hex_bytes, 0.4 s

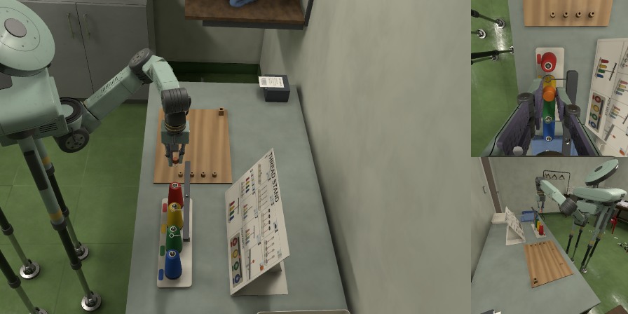R -106 1083 947, -1 100 0, 100 1 5, 18. Base. Camera 2187, 6 74 66, 100 -8 0

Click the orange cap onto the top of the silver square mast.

40295E804800800800EAA800800800
